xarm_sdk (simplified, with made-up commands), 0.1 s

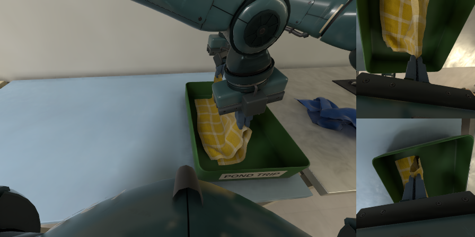R 559 -123 942, -1 1 -100, 11 -99 -1, 3. L 322 -140 943, 4 -31 -95, 10 -95 31, 2. Base. Head 3 47. Camera 109 4 1177, 68 4 -73, 5 -100 0
right.set_servo_cartesian([558.8, -123.3, 941.6, -179.6, 0.4, 6.1])
right.set_gripper_position(20)
left.set_servo_cartesian([321.7, -140.0, 942.9, 161.9, -0.6, 6.2])
left.set_gripper_position(15)
base.move(0.0, 0.0, 0.0)
head.move(3.0, 46.9)

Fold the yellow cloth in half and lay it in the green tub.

right.set_servo_cartesian([561.3, -152.2, 909.6, -179.8, 0.6, 6.1])
right.set_gripper_position(43)
left.set_servo_cartesian([325.1, -168.5, 911.7, 159.9, -1.0, 6.3])
left.set_gripper_position(0)
base.move(-0.2, 0.0, 0.0)
